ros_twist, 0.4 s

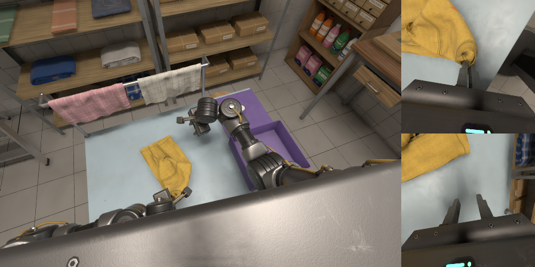R 550 -74 79, 28 20 -94, 92 22 32, 38. L 258 74 59, 33 -2 -94, -92 -23 -31, 5. Base. Head -12 60. Camera 116 -14 788, 49 -10 -87, -21 -98 0

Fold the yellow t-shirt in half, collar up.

right_twist: {linear: {x: 0.000, y: 0.000, z: 0.000}, angular: {x: 0.00, y: 0.00, z: 0.00}}
right_gripper: {position: 0.038}
left_twist: {linear: {x: -0.029, y: 0.019, z: -0.051}, angular: {x: -0.08, y: 0.14, z: 0.00}}
left_gripper: {position: 0.000}
cmd_vel: {linear: {x: 0.000, y: 0.000}, angular: {z: 0.000}}
head: {pan: 0.00, tilt: 0.00}
